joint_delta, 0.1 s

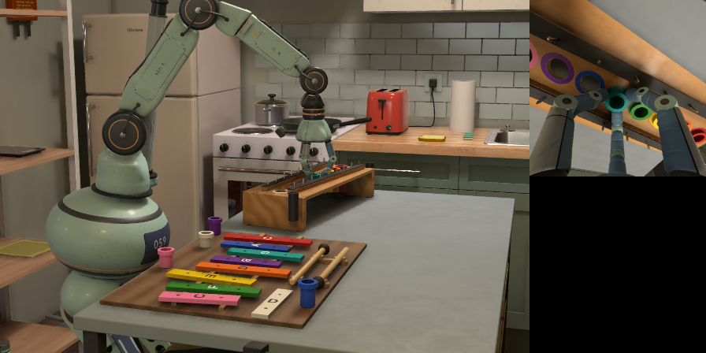R joints -19 19 101 -3 51 -59, 448 154 101, 1 0 -100, 18 98 1, 29, tips 0 -23 146, 19 10 146, -19 10 145. Torso joints 265. Base. Camera 1011 -1837 483, -33 93 -19, 94 33 -1

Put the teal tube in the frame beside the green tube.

R500500500500500500503t500498500i502501500m498501500 B500500500
